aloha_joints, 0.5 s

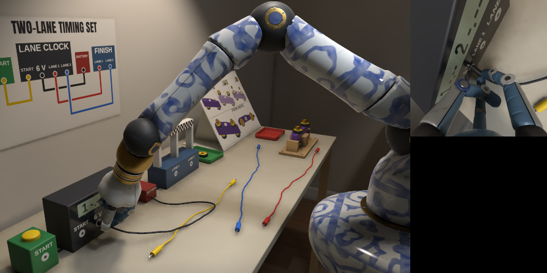R joints -6 52 29 90 106 -35 86, 647 213 50, 48 -5 -87, -87 9 -49, 19, tips 0 28 101, 8 9 147, -7 10 146. Torso joints 509. Base. Camera 131 744 475, 43 -85 -30, -89 -45 1
[-0.109, 0.908, 0.500, 1.572, 1.854, -0.618, 1.505, 0.14, 0.000, 0.028, 0.101, 0.008, 0.009, 0.147, -0.007, 0.010, 0.146, 0.509, 0.000, 0.000, 0.000]

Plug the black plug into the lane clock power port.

[-0.107, 0.923, 0.499, 1.543, 1.856, -0.620, 1.487, 0.04, 0.000, 0.028, 0.099, -0.001, 0.001, 0.141, 0.000, 0.002, 0.141, 0.509, 0.000, 0.000, 0.000]
